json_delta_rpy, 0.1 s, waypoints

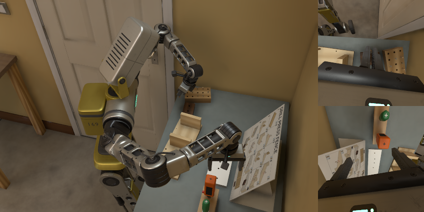R 470 -280 317, 0 0 -100, -100 0 0, 104. L 299 295 155, -37 21 -91, 42 91 4, 6. Base. Camera 302 -1019 1445, -6 69 -73, 100 4 -5

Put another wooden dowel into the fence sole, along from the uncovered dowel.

{"right": {"position": {"x": -0.5, "y": 0.0, "z": 0.6}, "rotation": {"roll": 0.7, "pitch": 0.4, "yaw": -0.2}}, "left": {"position": {"x": -27.3, "y": -94.3, "z": -0.6}, "rotation": {"roll": 0.0, "pitch": 0.3, "yaw": -11.8}, "grip": 0.00}, "base": {"forward": 0.1, "left": 0.0, "turn_left": 0.0}}
